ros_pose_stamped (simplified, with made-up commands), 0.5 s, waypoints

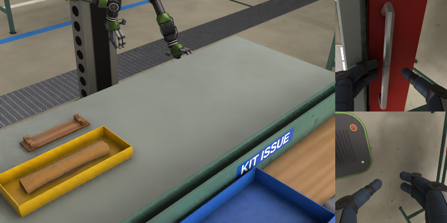R 216 -93 783, 37 -2 -93, 93 -3 37, 33, tips 0 -26 145, 12 24 146, -12 24 146. L 569 115 727, 94 -4 -34, -34 2 -94, 42, tips 0 28 145, 12 -31 146, -12 -31 146. Base. Camera 1860 -1442 1724, -57 61 -54, 72 69 2
right_pose: {position: {x: 0.2158, y: -0.0927, z: 0.7827}, orientation: {x: 0.707, y: 0.681, z: 0.130, w: 0.139}}
right_gripper: {position: 0.0330}
right_thumb: {thumb_x: 0.0000, thumb_y: -0.0257, thumb_z: 0.1453}
right_index: {index_x: 0.0115, index_y: 0.0244, index_z: 0.1463}
right_middle: {middle_x: -0.0115, middle_y: 0.0245, middle_z: 0.1464}
left_pose: {position: {x: 0.5693, y: 0.1147, z: 0.7273}, orientation: {x: -0.564, y: 0.593, z: -0.415, w: 0.398}}
left_gripper: {position: 0.0422}
left_thumb: {thumb_x: 0.0000, thumb_y: 0.0279, thumb_z: 0.1451}
left_index: {index_x: 0.0115, index_y: -0.0314, index_z: 0.1463}
left_middle: {middle_x: -0.0115, middle_y: -0.0313, middle_z: 0.1464}
base: {forward: 0.0000, left: 0.0000, turn_left: 0.000}

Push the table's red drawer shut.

right_pose: {position: {x: 0.2159, y: -0.0927, z: 0.7826}, orientation: {x: 0.707, y: 0.681, z: 0.130, w: 0.139}}
right_gripper: {position: 0.0331}
right_thumb: {thumb_x: 0.0000, thumb_y: -0.0259, thumb_z: 0.1450}
right_index: {index_x: 0.0115, index_y: 0.0238, index_z: 0.1460}
right_middle: {middle_x: -0.0115, middle_y: 0.0248, middle_z: 0.1465}
left_pose: {position: {x: 0.5681, y: 0.1133, z: 0.7352}, orientation: {x: -0.564, y: 0.593, z: -0.416, w: 0.397}}
left_gripper: {position: 0.0431}
left_thumb: {thumb_x: 0.0000, thumb_y: 0.0280, thumb_z: 0.1451}
left_index: {index_x: 0.0115, index_y: -0.0309, index_z: 0.1473}
left_middle: {middle_x: -0.0115, middle_y: -0.0330, middle_z: 0.1477}
base: {forward: 0.0002, left: 0.0000, turn_left: 0.000}
